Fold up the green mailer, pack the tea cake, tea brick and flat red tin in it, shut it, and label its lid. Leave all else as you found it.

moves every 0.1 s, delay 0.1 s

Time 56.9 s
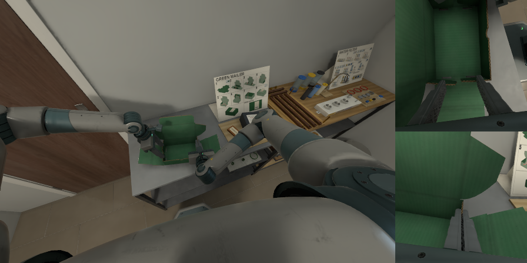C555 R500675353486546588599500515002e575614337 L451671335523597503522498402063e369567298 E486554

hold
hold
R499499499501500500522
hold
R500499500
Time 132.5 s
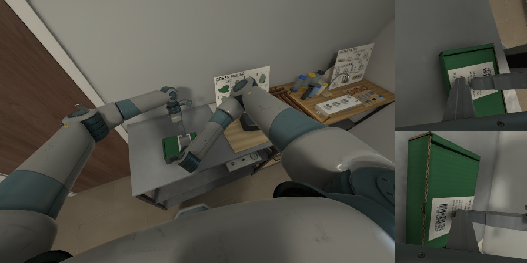C555 R481668349483565574486424564000e548587351 L482669356523593470516466407000e409591315 E486554

R507504470e493511496
R507504470
R507503471
R507496473497500499500
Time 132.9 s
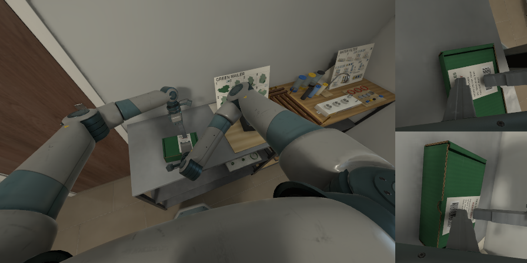C555 R483668342483565574486424563000e545591349 L482669356523593470516466407000e409591315 E486554

R506489476
R504486484
hold
hold
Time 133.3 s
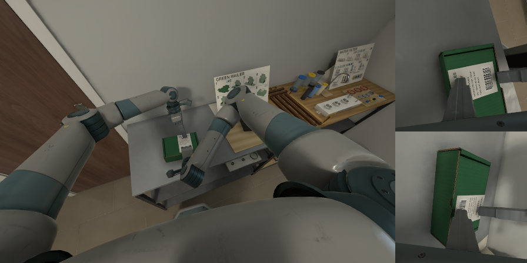C555 R485666334483567573485425565000e544593349 L482669357523593470516466407000e409591315 E486554

hold
R500499499
hold
R507495504495498499500 L497494498
R522486514485494496500e549451520 L491475496502500499500
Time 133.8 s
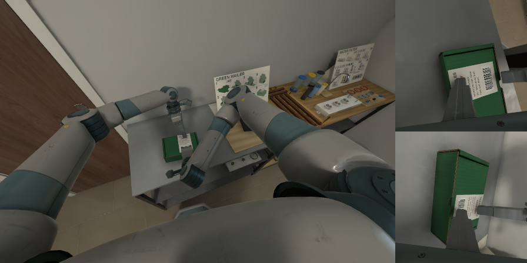C555 R485665334484567573485426565000e543593349 L482669357523593470516466407000e409591315 E486554

R538477524477489493510e581421524 L479460492505499499510
R550473527475485492507e602406518 L463457487509498499508
R557474526478483493525 L447466480511497500515e430478472
R561478524483480494500 L437474476513497500500e424481462
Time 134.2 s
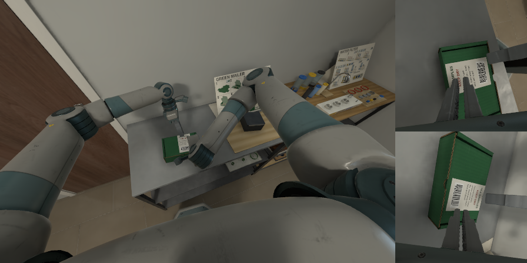C555 R494660339483580557474440576004e563574354 L477660354524594475516471406005e399586312 E486554

R564482523488479495536e617446471 L431479474514497500524e424483454
R566485524490478496500e619468456 L429482475514497499500e449490466
R558488520493481497535e601485454 L429483475514497499540e431488441
R538492514496487499500e565492466 L429483475514497499540e434487435
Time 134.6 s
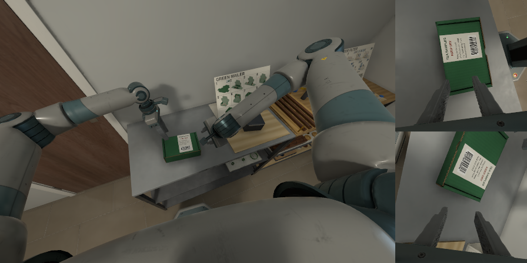C555 R514654348478590538453456576057e599554348 L456652348524597491520485403047e375580299 E486554

R519496506e531498482 L438485477513497499513
L458490484
hold
L493498497501500500500
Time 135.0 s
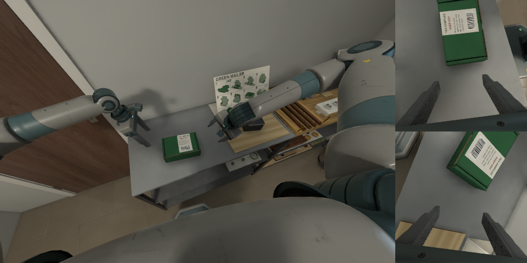C555 R524652352475591532444459572089e616552340 L435647341525597506523500403090e355576280 E486554

hold
hold
hold
hold
